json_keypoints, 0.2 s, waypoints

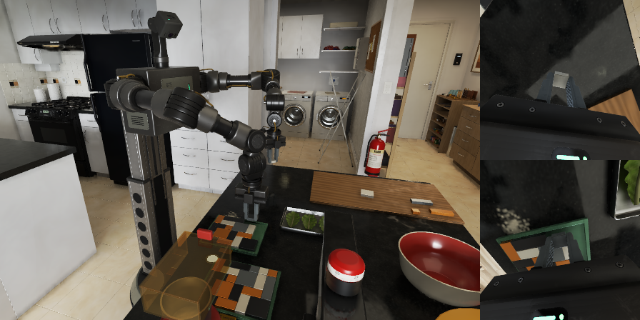R 592 -220 955, 0 0 -100, 99 14 0, 25. L 519 210 1011, 0 0 -100, 65 76 0, 25. Base. Camera 920 -980 1496, -41 84 -36, 90 44 0
{"right": {"points": [592.2, -220.7, 1075.4, 569.9, -223.6, 955.4, 614.2, -217.1, 955.3]}, "left": {"points": [519.0, 210.2, 1131.4, 534.0, 227.0, 1011.4, 504.7, 193.1, 1011.4]}, "base": [0.0, 0.0, 0.000]}

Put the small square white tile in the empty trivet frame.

{"right": {"points": [592.1, -219.6, 1062.1, 571.7, -223.4, 942.1, 612.7, -217.1, 942.2]}, "left": {"points": [519.3, 209.8, 1131.4, 532.9, 225.1, 1011.5, 506.3, 194.2, 1011.4]}}
